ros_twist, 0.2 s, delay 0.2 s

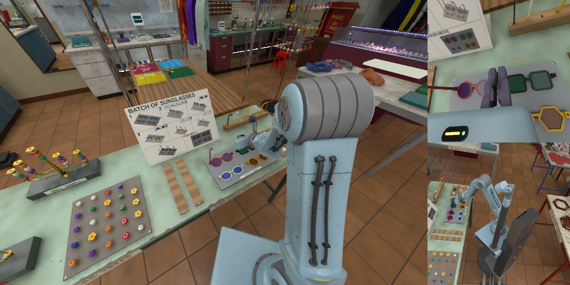R 549 206 122, 62 60 -50, 70 -72 0, 3. Base. Head 15 46. Camera 18 205 613, 67 18 -72, 26 -97 0

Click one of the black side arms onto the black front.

twist: {linear: {x: 0.012, y: -0.012, z: -0.001}, angular: {x: 0.00, y: 0.00, z: 0.00}}
gripper: {position: 0.000}
cmd_vel: {linear: {x: 0.000, y: 0.000}, angular: {z: 0.00}}
head: {pan: 0.00, tilt: 0.00}
